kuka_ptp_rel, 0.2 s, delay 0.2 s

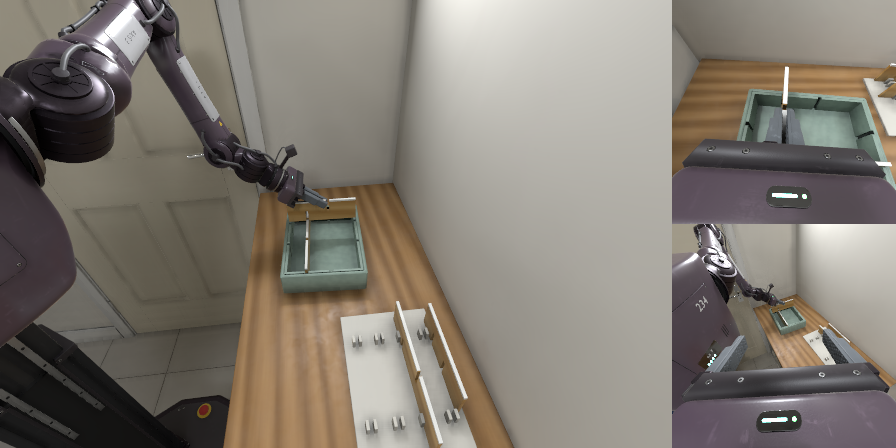R joints 51 68 -13 135 -56 46 -91, 317 -62 516, -10 92 -38, 99 11 0, 110. L joints 54 122 -131 112 38 -7 -89, 226 616 135, 73 36 -58, 45 -90 0, 5. Torso joints 838. Base. Camera 547 5 635, -32 69 -64, 92 40 -2

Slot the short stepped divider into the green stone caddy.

L: PTP_REL {A1 0.83, A2 -1.11, A3 -1.71, A4 -0.90, A5 1.47, A6 -0.13, A7 -0.01}
L: GRIP(0.0)
